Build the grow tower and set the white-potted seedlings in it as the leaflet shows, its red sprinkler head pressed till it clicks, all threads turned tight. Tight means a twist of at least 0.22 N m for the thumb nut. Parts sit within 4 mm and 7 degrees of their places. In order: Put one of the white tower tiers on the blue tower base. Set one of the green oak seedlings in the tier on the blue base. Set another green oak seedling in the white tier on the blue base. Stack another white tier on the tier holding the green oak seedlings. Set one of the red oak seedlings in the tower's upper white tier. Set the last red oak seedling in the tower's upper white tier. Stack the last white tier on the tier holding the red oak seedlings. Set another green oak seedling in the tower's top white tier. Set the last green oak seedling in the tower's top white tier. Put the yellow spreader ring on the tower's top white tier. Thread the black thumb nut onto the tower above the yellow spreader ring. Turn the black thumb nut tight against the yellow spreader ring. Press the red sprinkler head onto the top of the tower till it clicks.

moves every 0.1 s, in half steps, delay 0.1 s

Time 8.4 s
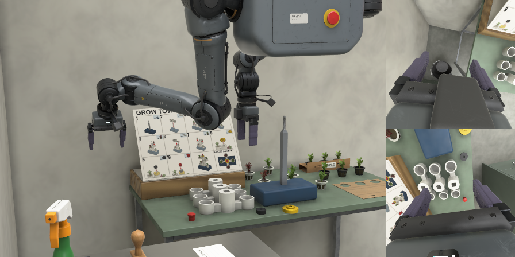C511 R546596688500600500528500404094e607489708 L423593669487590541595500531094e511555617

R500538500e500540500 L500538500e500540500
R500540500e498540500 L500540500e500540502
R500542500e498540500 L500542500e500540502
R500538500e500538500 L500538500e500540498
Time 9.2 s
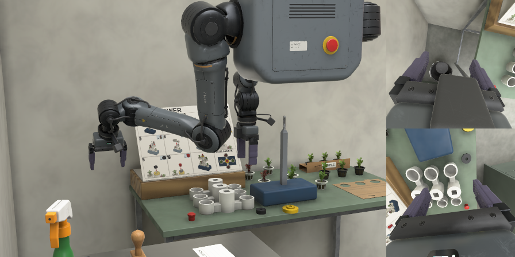C511 R546614688500600500528500404094e607508708 L423612669487590541595500531094e511574617

R500538500e500538500 L500538500e500540498
R500538500e500538500 L500538500e500540500
R500532500e500536500 L500532500e497542496
R500524500e500530502 L500524500e493542491
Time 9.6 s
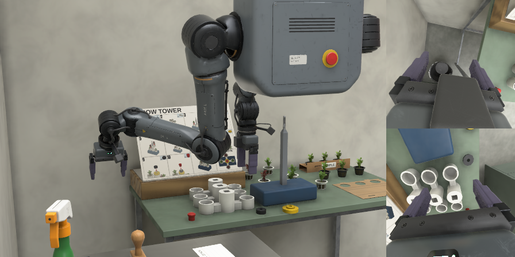C511 R546622688500600500528500404094e607515708 L423619669487590541595500531094e511581617

R500514500e500518502 L500514500e495528493
R500506500
hold
L500502500
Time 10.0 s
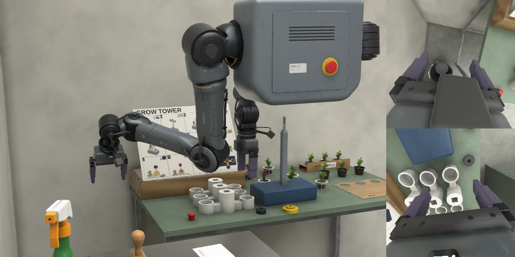C511 R546624688500600500528501404094e607519708 L423621669486590541595500531094e510587615

hold
hold
E504500
E524500
E553500
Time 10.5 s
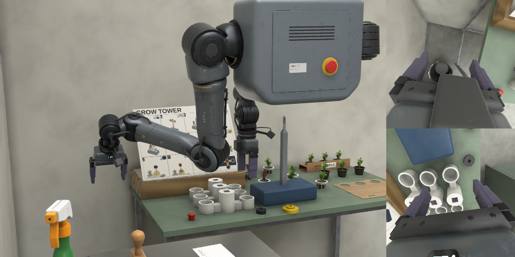C511 R546624688500600500528500404094e607519708 L423622669486590541595500531094e510587615

E579500
E589500
E576500
hold
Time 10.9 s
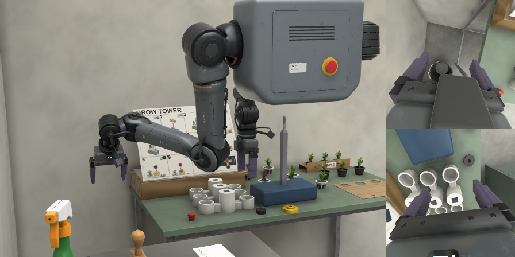C511 R546624688500600500528500404094e607519708 L423622669486590541595500531094e510587615

hold
hold
hold
hold
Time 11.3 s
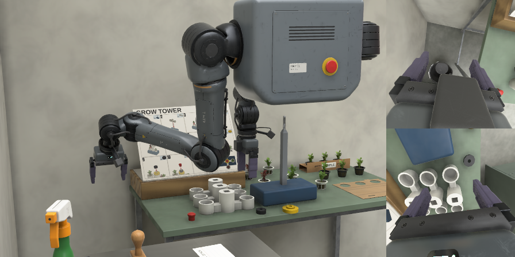C511 R546624688500600500528500404094e607519708 L423622669486590541595500531094e510587616

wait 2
R500522500498500499467
R500544500
R501548498
R500538500
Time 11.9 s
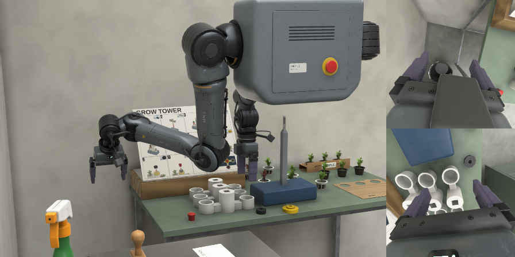C511 R546629688500600499528499404094e606522707 L423622669486590541595500531094e510587616

R500522500
R500508500
hold
hold
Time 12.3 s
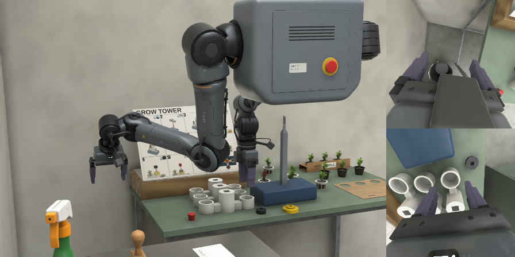C511 R546634688500600500528500404061e606526706 L423622669486590541595500531094e510587615

hold
hold
R500534500
R500568500
R501576498e482542484
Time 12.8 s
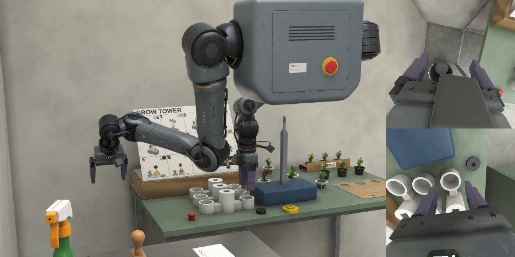C511 R546642688500600499528499404061e605530705 L423622669486590541595500531094e510587616

R500566500
R499550502
R499536502
R500520500
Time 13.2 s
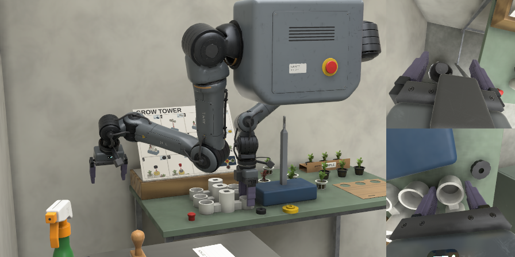C511 R546653688500600499528499404061e602537702 L423622669486590541595500531094e510587615

hold
hold
R501498502501500498460
R499500502501500498460
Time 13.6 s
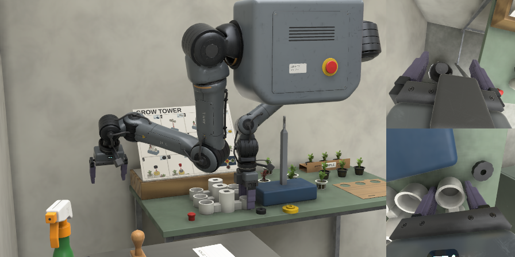C511 R546654688500600500528500404061e602538702 L423622669486590541595500531094e510587615

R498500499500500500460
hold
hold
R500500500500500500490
